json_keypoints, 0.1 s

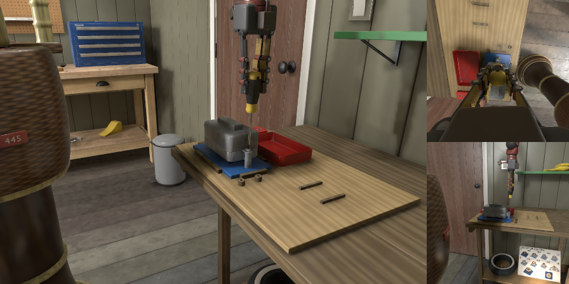R 519 450 249, 0 0 -100, -23 -97 0, 31. Base. Camera 956 -169 377, -63 69 -34, 74 67 0
{"arm": {"points": [519.6, 450.1, 369.1, 525.1, 474.4, 249.0, 513.3, 425.2, 249.1]}, "base": [0.0, 0.0, 0.000]}

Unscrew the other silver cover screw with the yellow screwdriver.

{"arm": {"points": [519.9, 451.6, 364.9, 513.6, 470.9, 244.9, 525.4, 431.2, 245.0]}, "base": [0.2, -0.1, 0.000]}
